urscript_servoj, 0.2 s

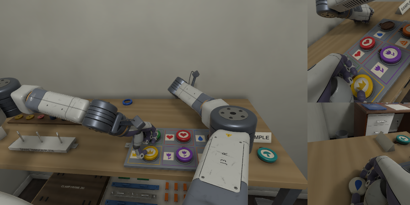R joints 86 21 -93 51 46 -103 158, 729 -333 3, 46 -26 -85, -49 -87 0, 22, tips 16 21 107, 16 72 108, 6 44 68, -10 42 60, -21 40 54. L joints 96 17 -94 116 57 -68 94, 449 -107 40, -8 -25 -97, -95 31 0, 22, tips 16 -21 106, 16 -73 108, 6 -43 74, -10 -40 66, -21 -39 60. Torso joints 567. Base. Camera 66 -230 458, 84 21 -51, 20 -98 -7
servoj([1.4993, 0.3650, -1.6235, 0.8873, 0.8094, -1.8037, 2.7506]) # right
rq_move(196) # right
set_thumb([0.016, 0.021, 0.107]) # right
set_index([0.016, 0.072, 0.108]) # right
set_middle([0.006, 0.044, 0.068]) # right
set_ring([-0.010, 0.042, 0.060]) # right
set_little([-0.021, 0.040, 0.054]) # right
servoj([1.6756, 0.2982, -1.6468, 2.0270, 0.9967, -1.1933, 1.6460]) # left
rq_move(196) # left
set_thumb([0.016, -0.021, 0.106]) # left
set_index([0.016, -0.073, 0.108]) # left
set_middle([0.006, -0.043, 0.074]) # left
set_ring([-0.010, -0.040, 0.066]) # left
set_little([-0.021, -0.039, 0.060]) # left
set_torso([0.567])
set_base([0.000, 0.000, 0.0000])

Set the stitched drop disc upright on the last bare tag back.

servoj([1.4972, 0.3644, -1.6233, 0.8847, 0.8092, -1.8009, 2.7503]) # right
rq_move(236) # right
set_thumb([0.016, 0.024, 0.106]) # right
set_index([0.017, 0.069, 0.108]) # right
set_little([-0.022, 0.040, 0.054]) # right
servoj([1.6753, 0.2978, -1.6471, 2.0257, 0.9970, -1.1927, 1.6452]) # left
rq_move(195) # left
set_thumb([0.016, -0.020, 0.107]) # left
set_base([0.000, 0.000, 0.0003])
